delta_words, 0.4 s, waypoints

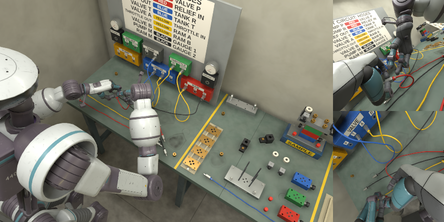R -225 1124 925, -82 41 39, 50 86 14, 16, tips 22 33 153, 23 83 155, 9 55 93. L -267 1146 957, 47 85 23, -76 52 -39, 2, tips 24 -42 133, 28 -72 135, 9 -56 79. Base. Camera 2067, 1 80 59, 100 -2 0

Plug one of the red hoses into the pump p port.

R left 32 down 19 away 7 tipaway 4 cw 2 tipleft 2t500500501i500500500m500500500 L right 3 up 1 near 3 cw 1 close 2t502491496i501510495m500500500 B500500500
